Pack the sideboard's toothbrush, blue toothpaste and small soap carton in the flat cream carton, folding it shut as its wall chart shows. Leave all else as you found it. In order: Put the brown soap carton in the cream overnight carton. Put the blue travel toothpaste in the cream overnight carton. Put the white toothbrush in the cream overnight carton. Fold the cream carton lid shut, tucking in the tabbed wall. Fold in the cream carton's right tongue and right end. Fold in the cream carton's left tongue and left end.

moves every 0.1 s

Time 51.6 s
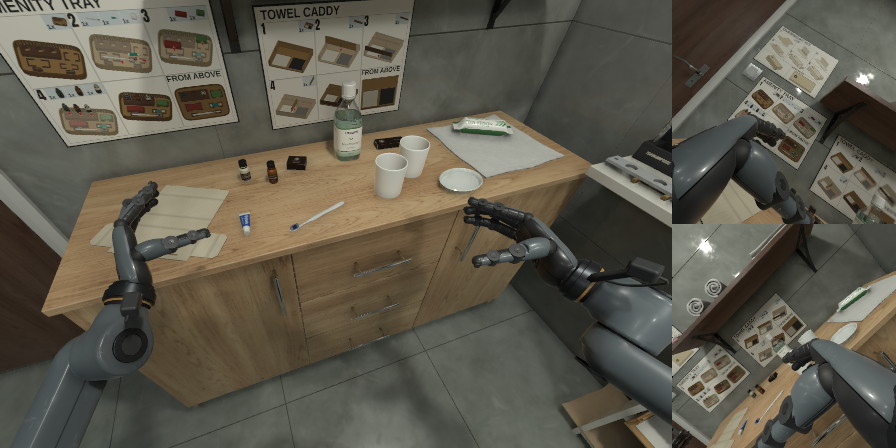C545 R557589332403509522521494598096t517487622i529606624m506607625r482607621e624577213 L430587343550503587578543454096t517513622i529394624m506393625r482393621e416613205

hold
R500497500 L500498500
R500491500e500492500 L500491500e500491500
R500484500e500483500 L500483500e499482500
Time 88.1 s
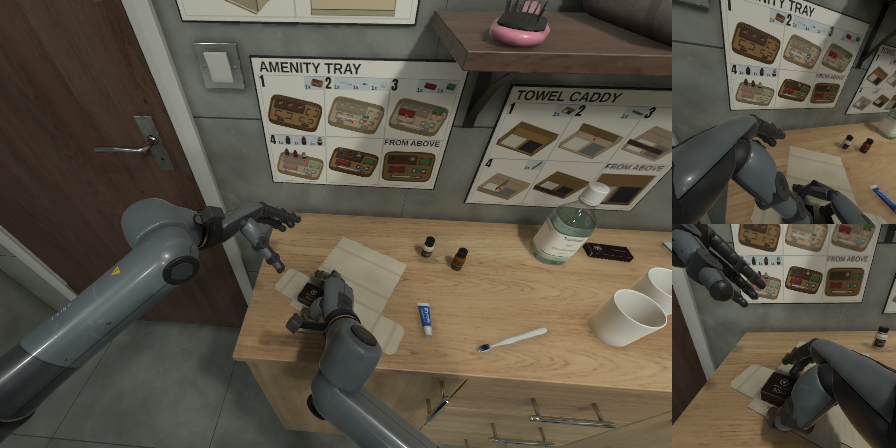C545 R486641333446577535538485591066t517515623i529603624m506593625r487538559e567626233 L475607344570571493491500400096t517513622i529394623m506393625r482393621e389599251

Rm500498499
R500498500
R500486500e501499505
R501473500500499500500e502499509
R505468501500496499500e506498511
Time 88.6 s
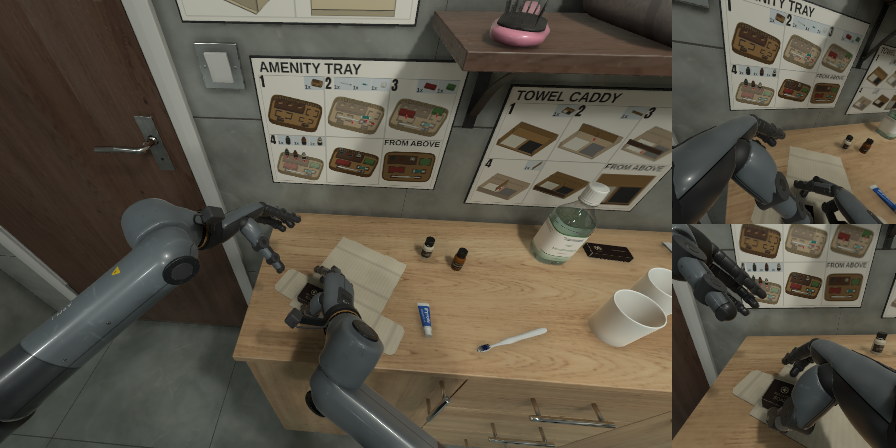C545 R486636332446577535538485591066t517515623i529603624m506591624r487538559e568626235 L475607344570571493491500400096t517513622i529394623m506393625r482393621e389599251

R510470502500493498500e513496513
R516472503500488497500
R521476504499484495500
R523478504499482494500
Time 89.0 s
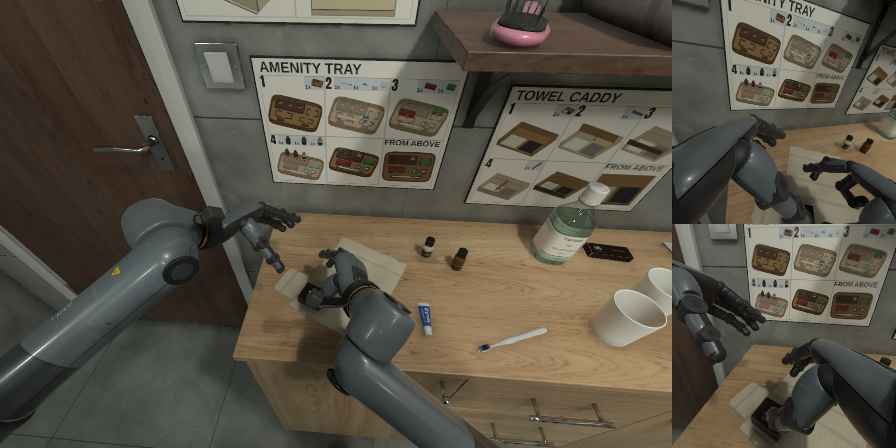C545 R493624333445579526522484596066t517515623i529603624m506591624r487538559e577623241 L475607344570571493491500400096t517513622i529394623m506393625r482393621e389600251

R523479503500482495500
R523482501500482495500
R524486499500482495500
R524491497500482495500e541470510
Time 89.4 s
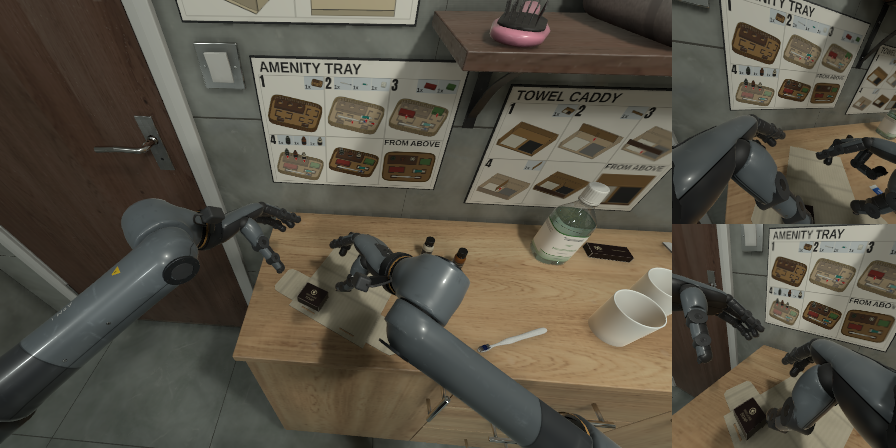C545 R503617333447584511494483598066t517515623i529603624m506591624r487538559e593614247 L475607344570571493491500400096t517513622i529394623m506393625r482393621e389600251

R523495495499482495500
R523497494499482495500
R523498494500482495500
R523499495500482495500
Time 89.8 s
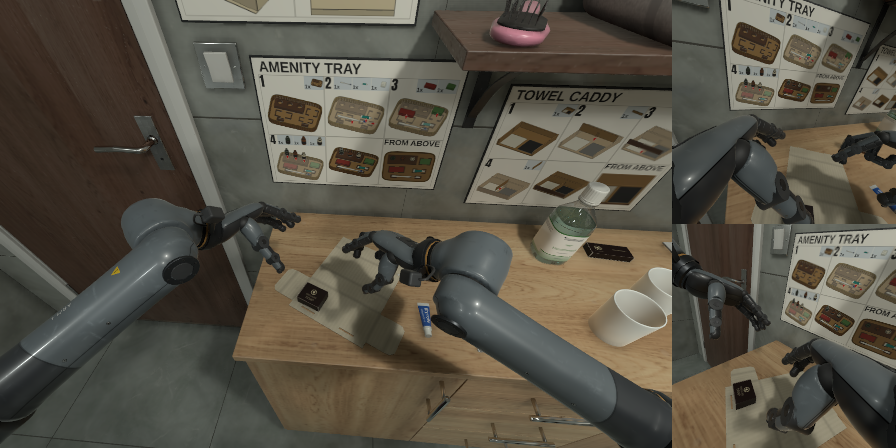C545 R513616331452588498467485593066t517515623i529603624m506591624r487538559e609600249 L475607344570571493491500400096t517513622i529394623m506393625r482393621e389599251

R524499495499482495500
R524500496499483495500
R523500497499483494500
R522500498499482494500
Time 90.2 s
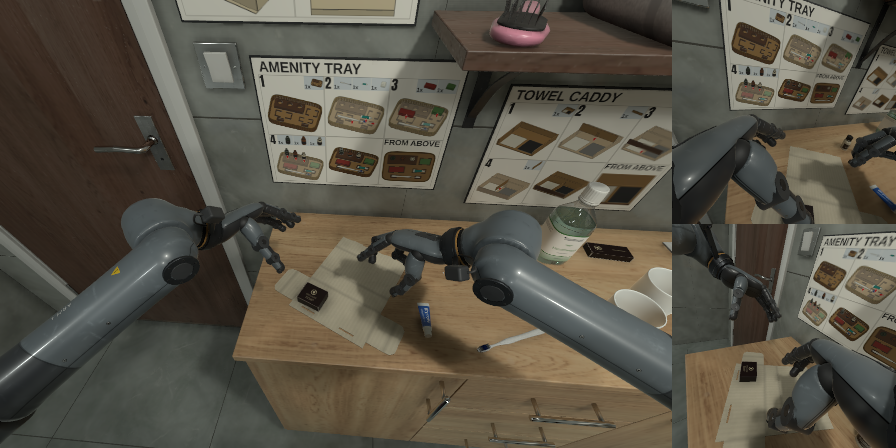C545 R523616328462591486443489581066t517515623i529603624m506591624r487538559e618587251 L475607344570571493491500400096t517513622i529394623m506393625r482393621e389600251

R521501498499482495500
R522505498499482495500
R523510498499482495500
R523516498500482495500
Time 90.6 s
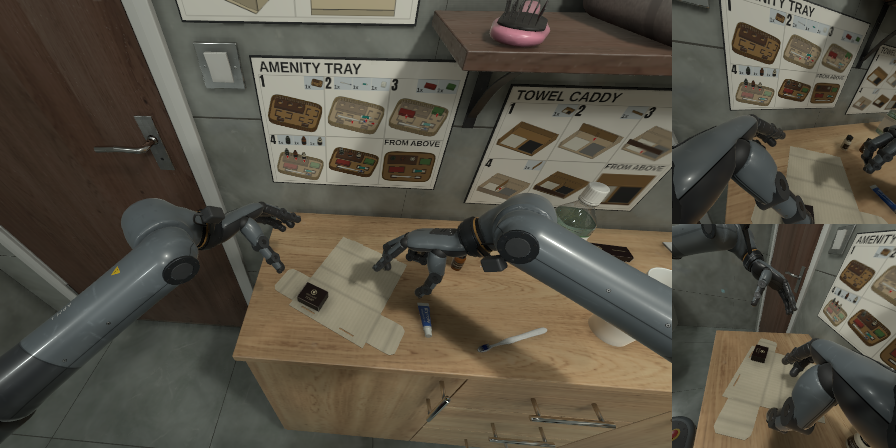C545 R533619327474594477423494563066t517515623i529603624m506591624r487538559e620581253 L475607344570571493491500400096t517513622i529394623m506393625r482393621e389600251

R523522498500482495500
R523527498499482494500
R522528498499482494500
R520524498500484495500
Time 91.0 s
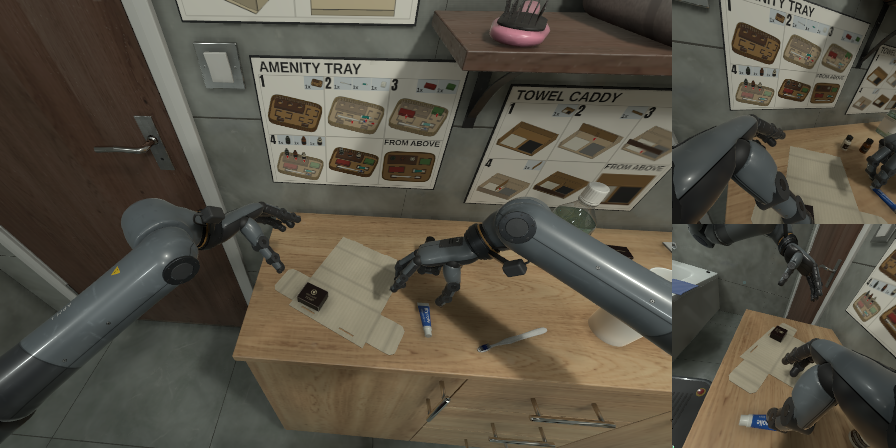C545 R543629326488595472409501541066t517515623i529603624m506591624r487538559e618582256 L475607344570571493491500400096t517513622i529394623m506393625r482393621e389599251

R516519498500488496500
R509511499500493498500
hold
hold
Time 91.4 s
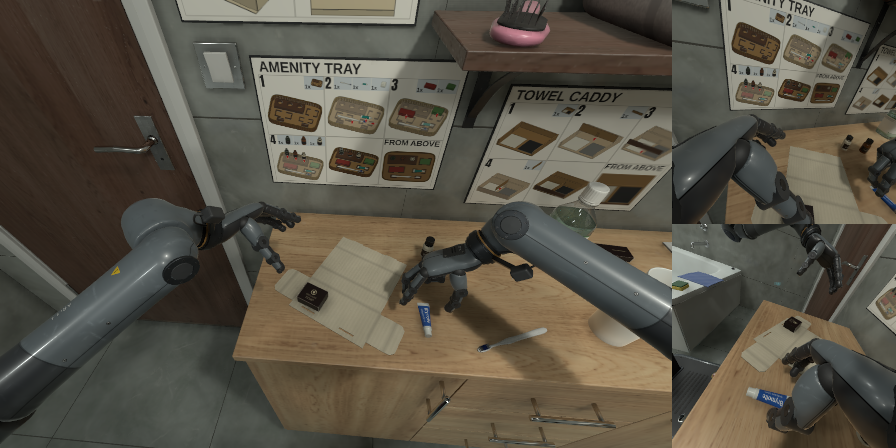C545 R548635326495595471404504529066t517515623i529603624m506591624r487538559e617583258 L475607344570571493491500400096t517513622i529394623m506393625r482393621e389599251

hold
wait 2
Rt500497501m500495499
Rt500489502i500501500m500475491r500500501
Rt500480500i500502499m500460474r500501504
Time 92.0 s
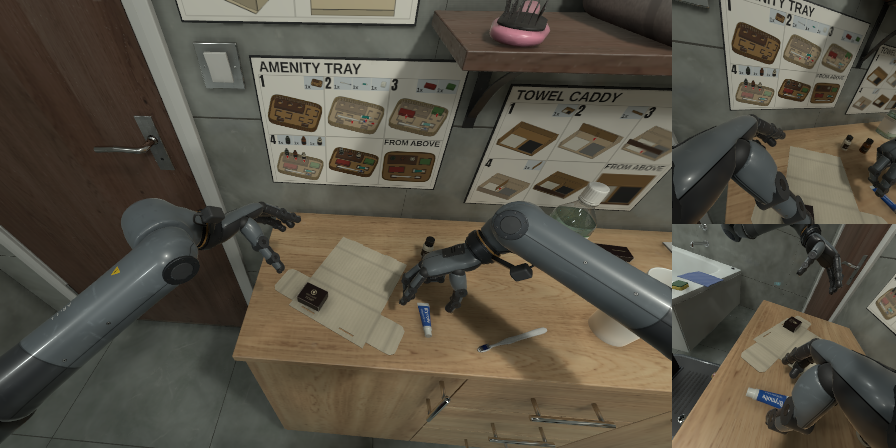C545 R548635326495595471404504529066t516511624i529604624m506582622r487538560e617583258 L475607344570571493491500400096t517513622i529394623m506393625r482393621e389599251

Rt500477498m500462459r500501505
Rt500483497m500480464r500501505
Rm500492478r500502504
Rm500498491
